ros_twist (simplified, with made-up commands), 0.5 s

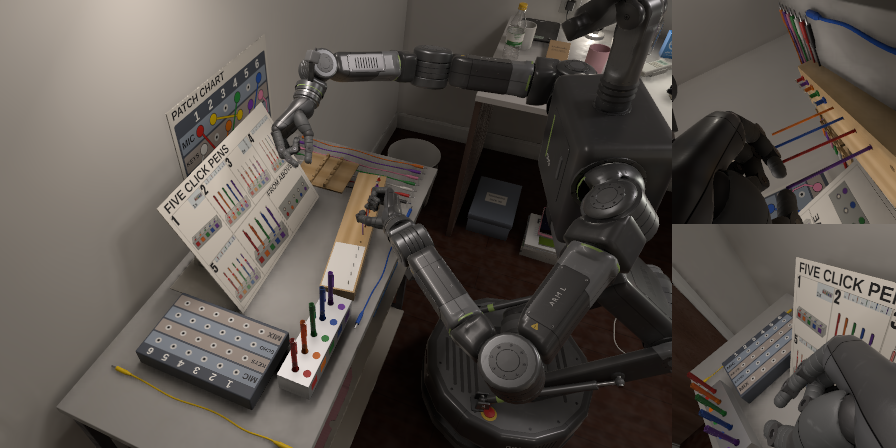R 629 92 1058, -44 72 -53, 89 42 -17, 4, tips 15 33 124, 16 61 125, 6 43 75, -10 40 66, -21 39 60. L 501 40 891, 86 -41 -29, 43 90 0, 4, tips 18 -34 106, 18 -61 108, 6 -43 74, -10 -40 66, -21 -39 59. Base. Camera 441 916 1695, 10 -71 -70, -99 -14 0

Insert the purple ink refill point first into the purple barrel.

right_twist: {linear: {x: 0.000, y: 0.000, z: 0.000}, angular: {x: 0.00, y: 0.00, z: 0.00}}
right_gripper: {position: 0.004}
right_thumb: {thumb_x: 0.000, thumb_y: 0.000, thumb_z: 0.000}
right_index: {index_x: 0.000, index_y: 0.000, index_z: 0.000}
right_middle: {middle_x: 0.000, middle_y: 0.000, middle_z: 0.000}
right_ring: {ring_x: 0.000, ring_y: 0.000, ring_z: 0.000}
right_little: {little_x: 0.000, little_y: 0.000, little_z: 0.000}
left_twist: {linear: {x: 0.001, y: 0.002, z: -0.001}, angular: {x: 0.00, y: 0.00, z: 0.00}}
left_gripper: {position: 0.000}
left_thumb: {thumb_x: -0.001, thumb_y: -0.008, thumb_z: -0.001}
left_index: {index_x: -0.001, index_y: 0.009, index_z: 0.000}
left_middle: {middle_x: 0.000, middle_y: 0.000, middle_z: 0.000}
left_ring: {ring_x: 0.000, ring_y: 0.000, ring_z: 0.000}
left_little: {little_x: 0.000, little_y: 0.000, little_z: 0.000}
cmd_vel: {linear: {x: 0.000, y: 0.000}, angular: {z: 0.000}}
